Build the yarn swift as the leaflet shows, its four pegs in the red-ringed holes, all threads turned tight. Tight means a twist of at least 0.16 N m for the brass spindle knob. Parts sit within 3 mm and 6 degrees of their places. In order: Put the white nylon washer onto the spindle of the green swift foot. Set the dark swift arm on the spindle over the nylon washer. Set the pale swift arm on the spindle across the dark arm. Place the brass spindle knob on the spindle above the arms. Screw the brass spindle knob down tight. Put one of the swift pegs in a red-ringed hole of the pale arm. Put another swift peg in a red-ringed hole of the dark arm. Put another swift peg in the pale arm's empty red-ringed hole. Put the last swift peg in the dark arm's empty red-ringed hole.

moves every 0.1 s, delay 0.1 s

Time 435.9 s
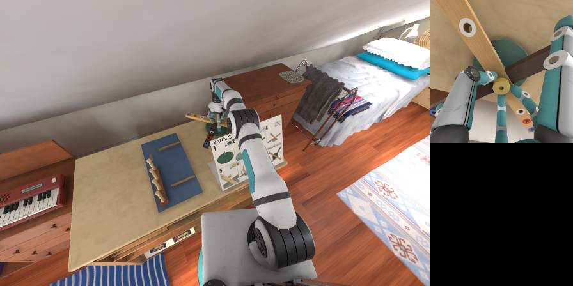C553 R502686445500600500400500499038t500473646i613463629m516521647r485522647l387464629e524601347

R501499499500447500500
R501499499500447500500
R501498499500447500500
R501499498501447500500
R501499498501447500500
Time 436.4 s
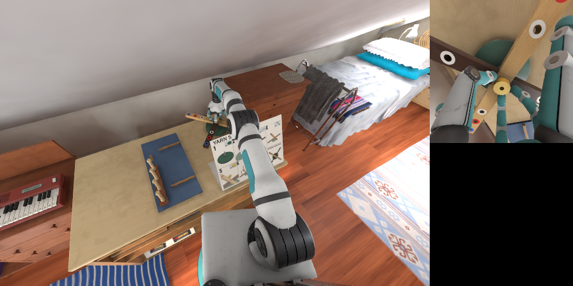C553 R502687444500600500446500416038t500473646i613463629m516521647r485522647l387464629e524601347

R501498499500448500500
R501499499500461500500
R502499499500482500500
hold
R501499498
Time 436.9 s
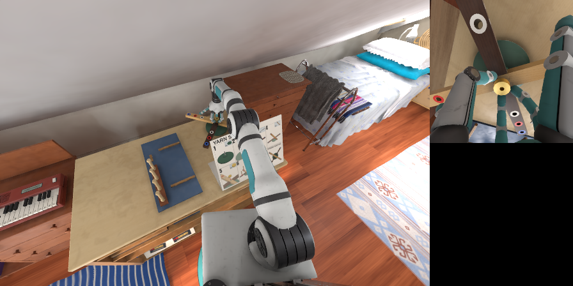C553 R502686445500600500499500400038t500473646i613463629m516521647r485522647l387464629e524602347

hold
Rr500499500
Rt500503500m498497500r502497500
R501499499500502500500t500505500m497496500r503496500
R501499499500503500500m497496500r503496500
R501499499500503500500t500505500m497496500r503496500
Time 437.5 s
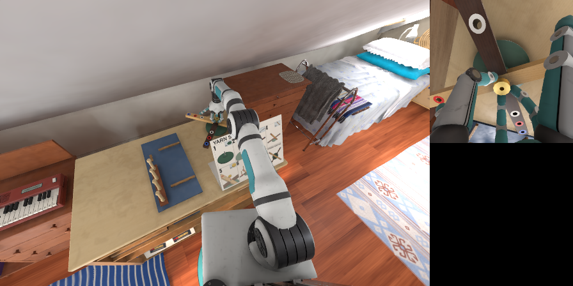C553 R502687445500600500496500400030t500477646i613463629m514518647r487519647l387464629e524602347

R501498499500505501500t500501500m499500500r500499500
R501499499501509501500t500506497i498501501m496495497r503495497l501500501
R501499499501522500500t500513492i496501504m491489492r508489492l504501503
R501499498500538500500i494502505l507502506
R501498498500548500500t500514492i494502505m490489492r508488492
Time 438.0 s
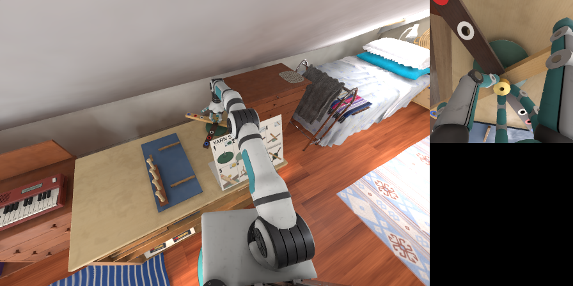C553 R502687445500600500463500407025t500480645i611464631m514516646r488517646l391465633e524601347

R501498499500551500500t500515491i492503506m489488491r508487492l506502505
R501498499500552500500t500517490i495502504m488487491r510486491l506502505
R501498498500552500500i498501501l506502505
R501498498500552500500l506502504
R501498499500552501500i501499499l503501502
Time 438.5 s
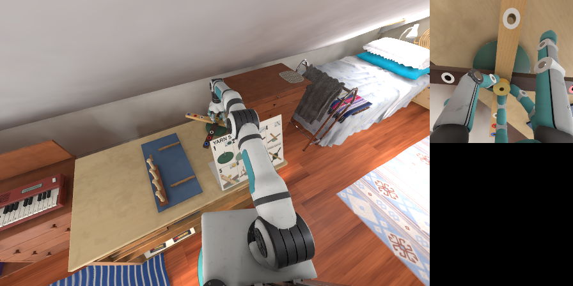C553 R502687444500600500402500478024t500480645i597469642m513516646r488516645l399467640e524602347

R501498499500552501500
R501498498500552500500i503499498l503501502
R500498498500552500500
R500498499500551500500
R500498499500551500500
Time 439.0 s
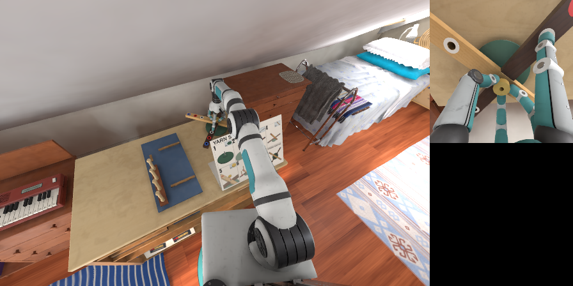C553 R502687445500600500434501575024t500480645i597469642m513516646r488516645l404469642e524602347

R500498499500552500500
R501498499501552500500
R501498499501552500500
R500498499501552501500
R500498499500552501500
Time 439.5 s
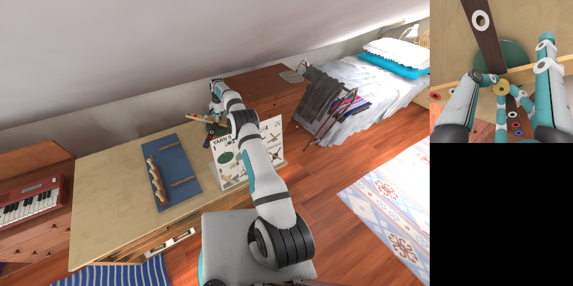C553 R502687444500600500515500599024t500480645i597469642m513516646r488516646l404469642e524601347

R501498499500552500500
R501498499500552500500
R501498499501551500500
R501498499501551500500
R501498499500552500500
